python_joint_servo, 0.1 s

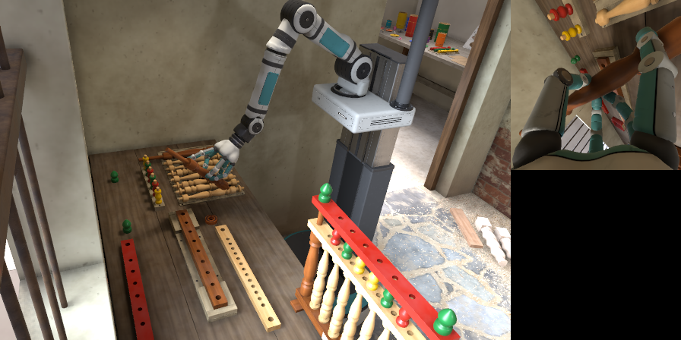R joints -6 49 114 0 -28 -99, 678 66 168, 70 7 -71, -21 97 -11, 26, tips 0 -24 146, 89 -30 145, 11 17 145, -10 16 145, -93 -30 144. Torso joints 866. Base. Camera 1078 1321 1004, -37 -77 -52, -92 39 7
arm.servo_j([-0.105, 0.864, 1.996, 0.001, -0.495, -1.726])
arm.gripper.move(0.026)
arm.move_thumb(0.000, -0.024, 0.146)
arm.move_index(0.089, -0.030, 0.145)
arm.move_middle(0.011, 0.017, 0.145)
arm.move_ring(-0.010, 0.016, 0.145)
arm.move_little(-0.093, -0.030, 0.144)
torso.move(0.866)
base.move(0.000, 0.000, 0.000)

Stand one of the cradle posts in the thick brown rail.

arm.servo_j([-0.194, 0.894, 1.990, 0.006, -0.608, -1.692])
arm.gripper.move(0.010)
arm.move_thumb(0.000, 0.011, 0.122)
arm.move_index(0.089, -0.029, 0.145)
arm.move_middle(0.014, -0.011, 0.131)
arm.move_ring(-0.011, -0.010, 0.132)
